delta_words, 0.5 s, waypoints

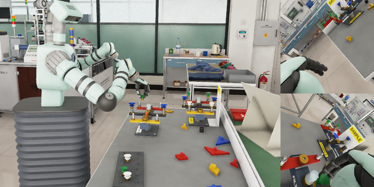R 17 392 1607, 4 100 1, 93 -4 37, 10, tips 13 26 104, 20 49 105, 5 49 105. L -130 344 2097, 0 100 0, -100 0 4, 81, tips 13 10 103, 18 -89 104, 3 -90 105. Base. Camera 1382, 0 23 97, 100 -1 0

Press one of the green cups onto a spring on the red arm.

R left 18 down 14 away 81 tipaway 0 close 10t501514496i499492497m500492496 L right 0 B500500500
